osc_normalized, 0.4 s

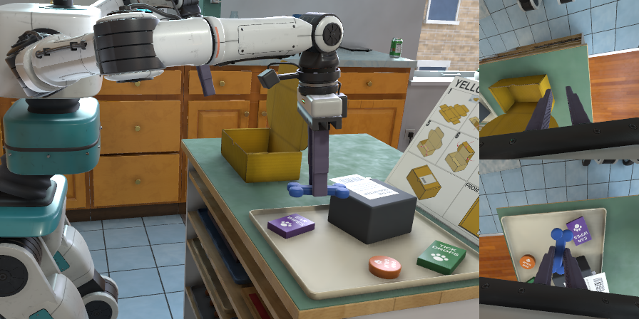R 517 -431 114, 11 -2 -99, 15 99 0, 19. L 423 176 155, 25 -23 -94, -1 97 -24, 30. Base. Camera 187 -1207 433, 22 92 -32, 97 -22 6

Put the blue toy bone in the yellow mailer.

[0.024, 0.547, 0.008, -0.004, 0.008, 0.088, 0.77, 0.000, 0.000, 0.000, 0.000, 0.000, 0.000, 0.53, 0.000, 0.000, 0.000]
